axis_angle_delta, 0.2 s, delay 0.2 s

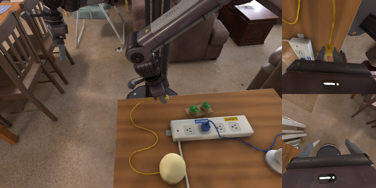R 327 -353 985, 19 -16 -97, -64 -77 0, 110. L 366 124 839, -12 31 -94, -94 -35 0, 25. Base. Camera 798 171 1382, -61 -21 -77, -27 96 -5

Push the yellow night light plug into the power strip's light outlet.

right position: 0.0 0.1 0.1
left position: 2.6 7.2 4.0; rotation: -0.95 -0.31 0.00 21.6; gripper: 0.0
base: 0.0 0.0 0.0
